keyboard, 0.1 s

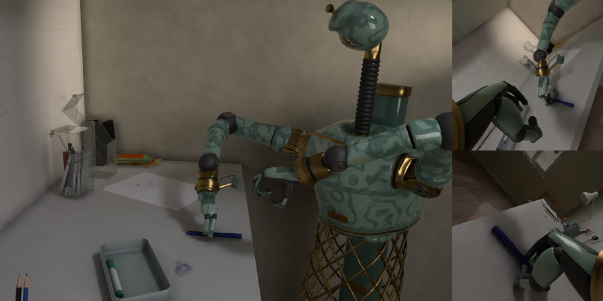R -17 502 961, 0 99 -11, 2 -11 -99, 6, tips 14 23 91, 15 47 92, 5 37 63. L 107 359 876, -31 94 15, 86 34 -39, 16, tips 14 -19 90, 14 -59 91, 5 -37 63. Camera 502, 1 27 96, 100 -5 0

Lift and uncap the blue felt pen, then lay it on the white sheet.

R> x1 thumb 1 1 0 index -1 3 0 L> e1
